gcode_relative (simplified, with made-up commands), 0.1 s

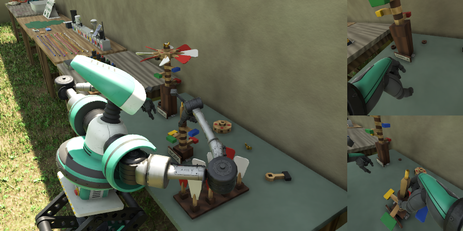R 467 23 934, -21 45 -87, 90 44 1, 20, tips 15 22 124, 15 70 125, 7 45 63, -10 42 56, -22 42 51. L 473 327 836, 30 -27 -91, -65 -76 1, 33, tips 15 -14 124, 15 -80 125, 6 -43 74, -10 -40 66, -22 -39 59. Base. Camera -198 -976 1629, 46 75 -48, 84 -54 -3

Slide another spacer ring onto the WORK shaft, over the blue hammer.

T1 G91 G1 X0.5 Y-0.2 Z0.5 A0.0 B0.0 C0.0 S6.1
T1 M100 (thumb) 0.5 -5.0 1.0
T1 M100 (index) -0.5 5.0 1.0
T2 G91 G1 X0.0 Y0.0 Z0.0 A0.0 B0.0 C0.0 S33.2
